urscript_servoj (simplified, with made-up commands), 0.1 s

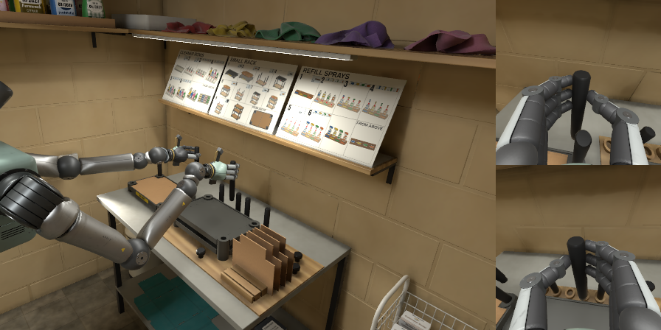R joints 37 12 -2 91 -11 -50 108, 837 -292 1065, 97 -2 -24, -2 -100 0, 18, tips 0 -19 144, 23 16 147, 0 17 147, -23 16 147. L joints 65 2 -58 51 10 -37 139, 923 1 1038, 98 -9 -20, -9 -100 -1, 19, tips 0 20 144, 23 -15 147, 0 -16 146, -23 -15 146. Torso joints 676. Base. Camera -244 -1079 1619, 78 51 -37, 57 -82 6
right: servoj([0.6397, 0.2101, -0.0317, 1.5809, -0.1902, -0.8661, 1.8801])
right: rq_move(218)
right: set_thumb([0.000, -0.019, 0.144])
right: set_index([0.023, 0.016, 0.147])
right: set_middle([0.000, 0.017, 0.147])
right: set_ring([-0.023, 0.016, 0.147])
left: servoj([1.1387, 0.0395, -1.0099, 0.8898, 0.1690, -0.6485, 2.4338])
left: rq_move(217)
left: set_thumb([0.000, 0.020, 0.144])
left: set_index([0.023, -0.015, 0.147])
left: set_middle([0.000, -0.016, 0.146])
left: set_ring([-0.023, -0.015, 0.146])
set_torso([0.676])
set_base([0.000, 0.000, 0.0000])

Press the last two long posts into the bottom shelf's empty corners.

right: servoj([0.6392, 0.2111, -0.0297, 1.5804, -0.1910, -0.8651, 1.8807])
right: rq_move(249)
right: set_thumb([0.000, 0.010, 0.130])
right: set_index([0.023, -0.002, 0.139])
right: set_middle([0.000, 0.001, 0.140])
right: set_ring([-0.023, 0.001, 0.140])
left: servoj([1.1406, 0.0349, -1.0113, 0.8849, 0.1696, -0.6470, 2.4335])
left: rq_move(247)
left: set_thumb([0.000, -0.007, 0.130])
left: set_index([0.023, 0.001, 0.140])
left: set_middle([0.000, -0.001, 0.140])
left: set_ring([-0.023, -0.001, 0.140])
set_base([-0.027, 0.014, 0.1079])
